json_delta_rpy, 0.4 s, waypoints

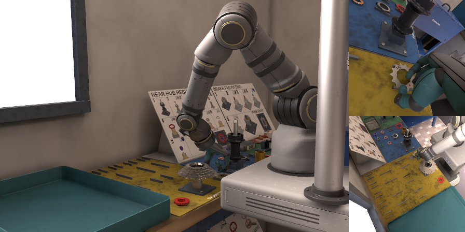R 324 -30 824, 11 -5 -99, -53 -85 -2, 9, tips 14 24 90, 15 55 91, 5 36 62. Camera -255 859 1147, 64 -76 -13, -77 -64 -1

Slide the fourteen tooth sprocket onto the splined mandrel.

{"arm": {"position": {"x": 0.3, "y": 0.5, "z": -17.5}, "grip": 0.10, "thumb": {"thumb_x": 0.0, "thumb_y": 0.5, "thumb_z": -0.8}, "index": {"index_x": -0.2, "index_y": 0.6, "index_z": 0.9}, "middle": {"middle_x": 0.4, "middle_y": 0.0, "middle_z": 0.6}}}
